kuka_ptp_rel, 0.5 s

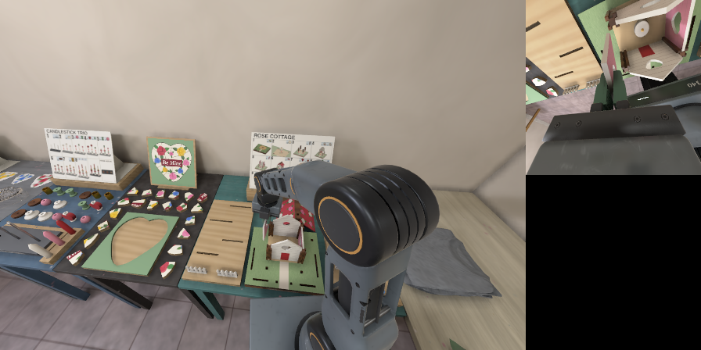R joints -21 11 120 0 49 38, 408 133 215, 0 0 -100, -30 -95 0, 6. Torso joints 550. Base. Camera 24 163 766, 75 -3 -66, -4 -100 0

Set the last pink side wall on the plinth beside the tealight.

PTP_REL {A1 2.00, A2 0.99, A3 2.69, A4 0.52, A5 -3.92, A6 -9.21}
GRIP(0.0)
